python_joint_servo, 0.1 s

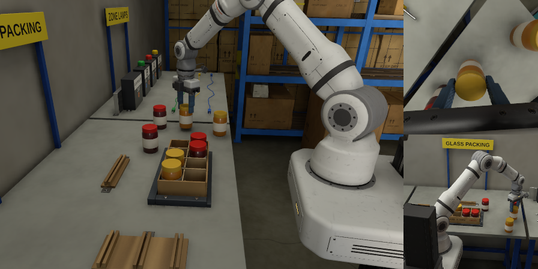R joints 40 44 83 0 52 -92, 542 -400 92, 0 0 -100, -79 61 -1, 53. Torso joints 503. Base. Camera 313 702 479, 13 -90 -41, -99 -16 2
arm.servo_j([0.692, 0.775, 1.451, -0.002, 0.908, -1.601])
arm.gripper.move(0.053)
torso.move(0.503)
base.move(0.000, 0.000, 0.000)

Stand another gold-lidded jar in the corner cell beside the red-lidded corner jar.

arm.servo_j([0.669, 0.689, 1.493, -0.002, 0.953, -1.577])
arm.gripper.move(0.042)
